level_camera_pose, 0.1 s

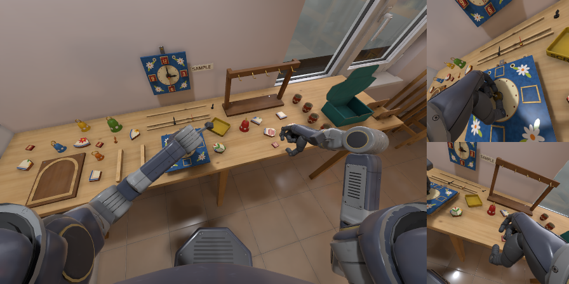R 265 498 330, -34 94 -1, -18 -6 98, 19, tips 17 23 107, 17 71 107, 6 43 74, -9 40 66, -21 39 59. L -133 601 385, 2 100 0, 63 -1 -78, 10, tips 17 -29 106, 18 -65 107, 6 -43 74, -10 -40 66, -21 -39 59. Base. Head 0 55. Camera 1488, 0 82 57, 100 0 0
R566624333466594499482494598019t500500500i500500500m500500500r500500500l500500500 L467650346502600500563499422010t500500500i500500500m500500500r500500500l500500500 B500500500 E500500

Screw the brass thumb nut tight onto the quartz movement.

L467650346500600500563500422006t500496498i500504498m500500498r500500498l500501499
